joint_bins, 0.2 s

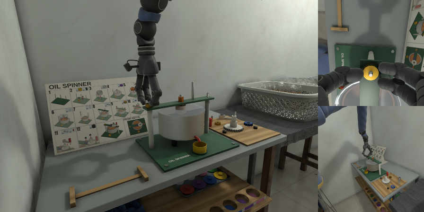R joints 120 -1 -146 92 -34 29 -156, 818 35 187, 0 0 -100, 93 -38 0, 25, tips 0 -25 159, 15 23 161, -15 23 160. Torso joints 748. Base. Camera 348 505 353, 65 -72 -25, -75 -66 -4

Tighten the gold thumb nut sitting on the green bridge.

126 129 131 127 124 127 103 28 128 128 128 128 127 128 128 127 128 128 128 128 128
